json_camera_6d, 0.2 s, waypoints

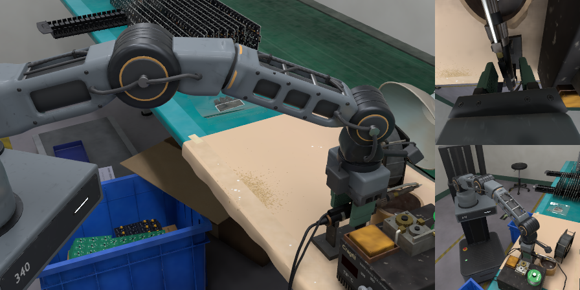R 227 107 969, 1 81 58, 44 52 -73, 42. Camera 685, -4 -85 -53
{"arm": {"position": [0.227, 0.107, 0.969], "rotation": [0.898, -0.264, 0.352, 0.440, 0.521, -0.732], "gripper": 0.042}}

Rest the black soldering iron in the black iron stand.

{"arm": {"position": [0.226, 0.086, 0.954], "rotation": [0.898, -0.265, 0.351, 0.440, 0.522, -0.731], "gripper": 0.070}}
